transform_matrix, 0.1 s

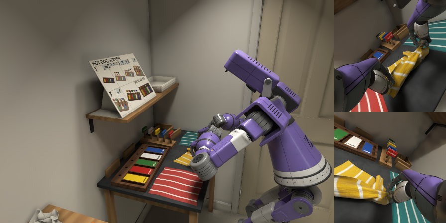R 463 -43 79, 1 0 -100, 100 -9 1, 0, tips 17 57 119, 24 61 125, 5 40 120, -13 50 122. L 408 122 79, 0 -1 -100, -100 4 0, 0, tips 16 -52 119, 23 -55 125, 3 -54 125, -13 -49 122. Base. Camera -155 1137 792, 58 -74 -34, -79 -61 -2
right matrix: 0.095 0.995 0.013 0.463 0.995 -0.095 -0.001 -0.043 0.001 0.013 -1.000 0.079; gripper: 0.000; thumb: 0.017 0.057 0.119; index: 0.024 0.061 0.125; middle: 0.005 0.040 0.120; ring: -0.013 0.050 0.122
left matrix: -0.038 -0.999 0.004 0.408 -0.999 0.038 -0.007 0.122 0.007 -0.004 -1.000 0.079; gripper: 0.000; thumb: 0.016 -0.052 0.119; index: 0.023 -0.055 0.125; middle: 0.003 -0.054 0.125; ring: -0.013 -0.049 0.122
base: 0.000 0.000 0.000

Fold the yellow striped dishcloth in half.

right matrix: 0.069 0.998 0.002 0.446 0.998 -0.069 0.003 -0.048 0.004 0.002 -1.000 0.062; thumb: 0.021 0.079 0.103; index: 0.020 0.041 0.116; middle: 0.005 0.038 0.119
left matrix: -0.038 -0.999 0.003 0.391 -0.999 0.038 -0.007 0.117 0.007 -0.003 -1.000 0.063; thumb: 0.020 -0.075 0.105; index: 0.019 -0.034 0.114; middle: 0.005 -0.043 0.119
